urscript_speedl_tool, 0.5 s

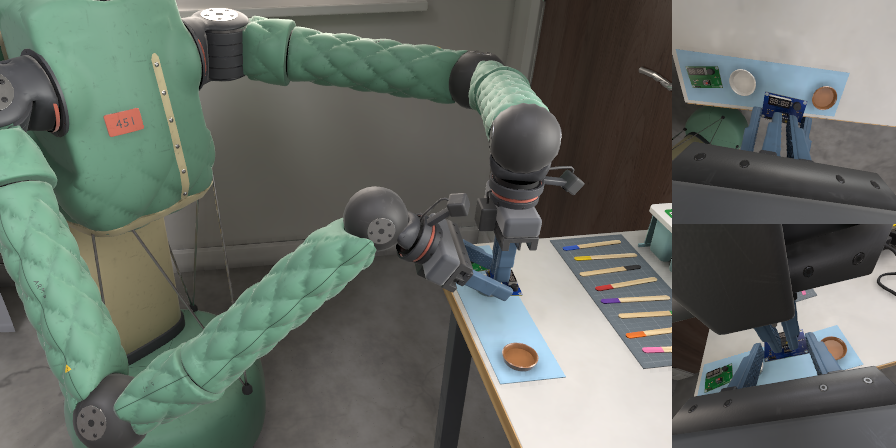R 231 567 720, 86 51 3, 3 0 -100, 59. L 235 552 717, 0 100 0, 3 0 -100, 9. Camera 658, 0 55 84, 100 0 0

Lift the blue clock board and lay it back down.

speedl(in_tool([0.000, 0.000, 0.000, 0.00, 0.00, 0.00]), a=5) # right
rq_move(141) # right
speedl(in_tool([0.000, 0.000, 0.007, 0.00, 0.00, 0.00]), a=5) # left
rq_move(255) # left
